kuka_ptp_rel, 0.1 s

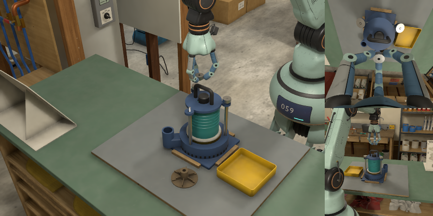R joints 15 21 77 2 77 -82, 514 -133 1173, -1 0 -100, 40 92 0, 22, tips 0 -18 146, 17 10 146, -17 10 146. Torso joints 302. Camera 1331 508 1802, -58 -57 -58, -67 74 -6

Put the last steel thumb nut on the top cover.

PTP_REL {A1 -0.52, A2 2.55, A3 -2.12, A4 -0.38, A5 -0.12, A6 -3.11}
GRIP(7.5)
